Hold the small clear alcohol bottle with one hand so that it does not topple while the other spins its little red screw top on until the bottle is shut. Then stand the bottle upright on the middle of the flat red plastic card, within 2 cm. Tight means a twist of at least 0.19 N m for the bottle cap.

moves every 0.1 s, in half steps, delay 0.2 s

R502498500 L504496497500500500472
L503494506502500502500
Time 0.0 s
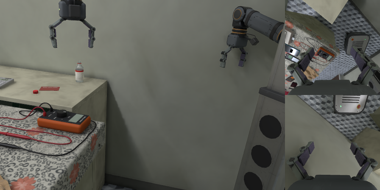C519 R608551511500600500411500455106e644509440 L444532448500600500589500545106e472449377

L499492518505500503500
L495484540509500505500
L491478563514500508500
L487472588520500511500
L485468608524502512500
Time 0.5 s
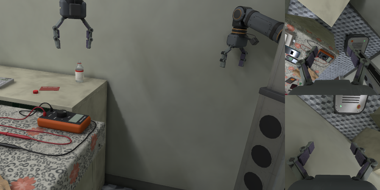C519 R608551511500600500411500455106e643509440 L443531453499600503589500545082e473455377

L483464621527502514500
L482464627527502515500
L482464627527500515500
L482466627527500515500
L480466627529500515500
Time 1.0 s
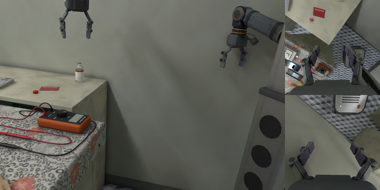C519 R608551511500600500411500455106e643509440 L439524478490597522590499544078e480479391

L480466627529500515500
L480464625529500515500
L480464625529500515500
L482466617527500515500
L484470604525500514500
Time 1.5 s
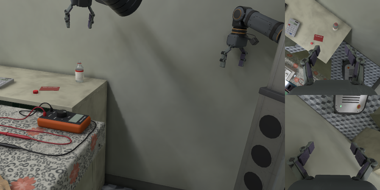C519 R608551511500600500411500455106e643509440 L434517507481589542590499543078e487489416

L488476581518500511500
L492482556514500510500
L495488531509500506500
hold
hold
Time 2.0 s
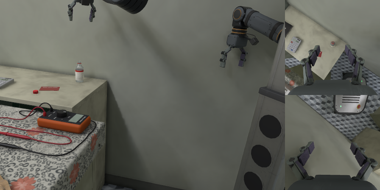C519 R608551511500600500411500455106e643509440 L431512528474580554590500543078e491487432

hold
hold
R502500500
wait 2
L503494495
hold
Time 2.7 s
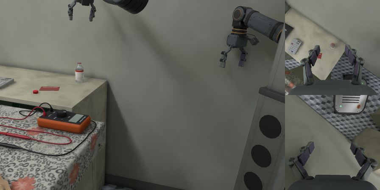C519 R608551511500600500411500455106e643509440 L431511529474579556590500543078e491487433

hold
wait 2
R502502498 L502502500
R502510498e500512502 L502510500e501510504
R502524498e500526502 L502522500e501524504
R502538500e501542504 L504536497e500540502
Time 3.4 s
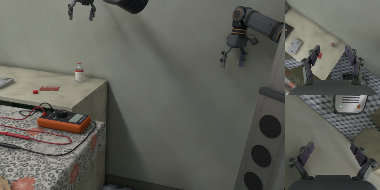C519 R608551511500600500411500455106e643509440 L431511528474579556590500543078e491487432

R502548500e500548502 L502546500e500548502
R502558500e500550502 L502558500e502552502
R502560500e500550500 L502558500e502552502
R502554498e500550502 L504552497e502550502
R502550498e500550502 L502546498e500548502
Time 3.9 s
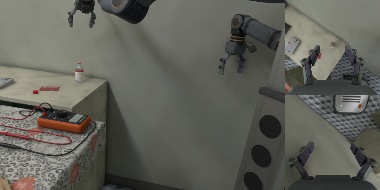C519 R608560511500600500411500455106e644517440 L431520528474579556590500543078e491496433

R502544498e500550502 L502542498e498548502
R502546500e498550502 L502544498e500548502
R502546500e498550502 L502546500e500548502
R502550500e500550502 L502548500e500548502
R502550500e500550502 L502548500e501548504
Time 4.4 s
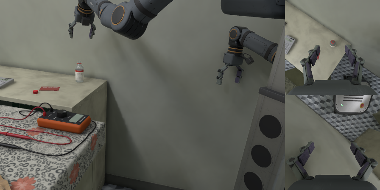C519 R608572511500600500411500455106e644528439 L431532528474579556590500543078e492507432

R502548500e500550502 L504546497e500548502
R502546498e498550502 L504544497e500548502
R502546498e498550502 L502544498e500548502
R502548498e498550502 L502546500e501548504
R502546500e498550502 L502546500e501548504
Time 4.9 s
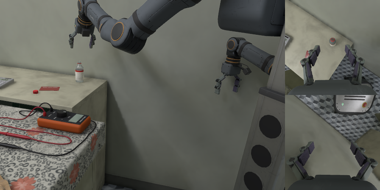C519 R608584511500600500411500455106e644540439 L431544528474579556590500543078e492519432

R502544500e499550504 L502544500e500548502
R502538500e499550504 L502536498e498546502
R502528500e499544504 L502526498e496538503
R500516500e499526504
hold
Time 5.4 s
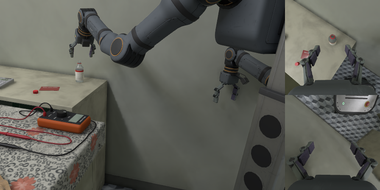C519 R608594511500600500411500455106e644551440 L431554528474579556590500543078e492530432

hold
R502500498
hold
L502500500
R502500500500500500479 L502500500
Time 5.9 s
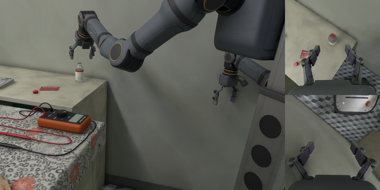C519 R608596511500600500411500455106e643554440 L431556528474579556590500543078e491533433

R497504494498500502500 L501506504
R490512490495502507500 L497514509
R476524478490504512500 L494528521
R462536468485506517500 L487542531
R448546456480508524500 L483556542
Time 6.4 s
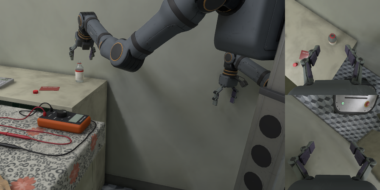C519 R607597511499600499410498456100e643554439 L431558529474579556590500543078e492532433

R438552450477510529500 L481564544
R433552445475514531500 L483558542
R431550445473516529500 L488546533
R432544447471518530500 L492530524
R432540451471518530500 L496518513500498502460
